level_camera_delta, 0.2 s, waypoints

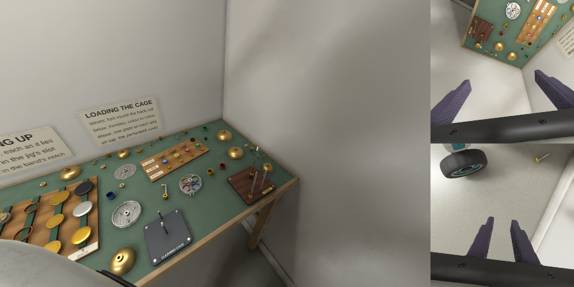R 381 913 -214, 0 100 0, 75 0 66, 34. L -28 -53 258, 19 85 49, -94 0 35, 128. Base. Camera 1361, 0 64 77, 100 0 0

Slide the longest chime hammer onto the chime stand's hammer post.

R500500501500500500500 L500500501 B500500538
